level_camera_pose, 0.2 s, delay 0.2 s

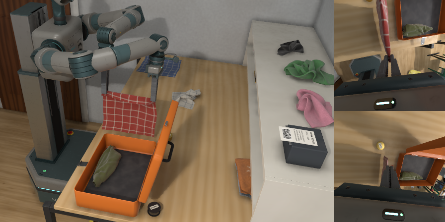R -10 822 1278, -3 98 -19, -18 -19 -96, 2. L -240 821 1321, -4 98 -20, -18 -20 -96, 10. Base. Camera 1068, 4 57 82, 100 -6 0
R498706569497598481482481404002 L440705580496598480482480404010 B500500500

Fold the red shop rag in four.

R498705568497598480482480404000 L440705579496598480482479404005
